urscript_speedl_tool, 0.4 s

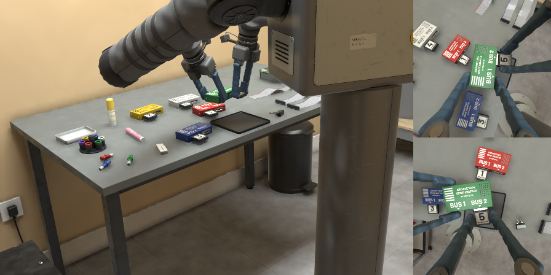R 86 448 1504, -16 98 10, 55 1 84, 38. L -1 450 1480, 30 85 43, 81 0 -58, 60. Camera 1284, -2 37 93, 100 6 0

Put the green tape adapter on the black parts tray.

speedl(in_tool([0.006, -0.006, 0.001, -0.02, 0.01, 0.20]), a=5) # right
rq_move(196) # right
speedl(in_tool([0.000, 0.000, 0.002, 0.00, 0.02, -0.01]), a=5) # left
rq_move(152) # left
